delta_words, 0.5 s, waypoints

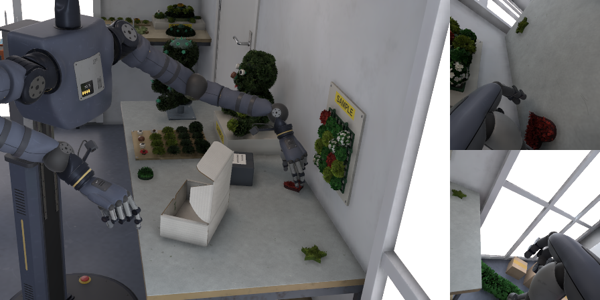R -187 818 1201, 27 96 -1, 91 -26 -34, 42, tips 15 8 124, 15 86 125, 7 43 75, -10 40 66, -21 39 60. L 305 987 1805, 22 97 8, -33 0 94, 95, tips 15 9 124, 23 -101 125, 6 -101 126, -10 -40 66, -21 -40 59. Base. Camera 1038, 3 45 89, 100 -7 0

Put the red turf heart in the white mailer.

R right 0 open 1t500500500i500500500m500500500r500500500l500500500 L right 13 down 37 away 3 tipaway 0 close 15t500491501i501505500m500507500r500500500l500500500 B500500500
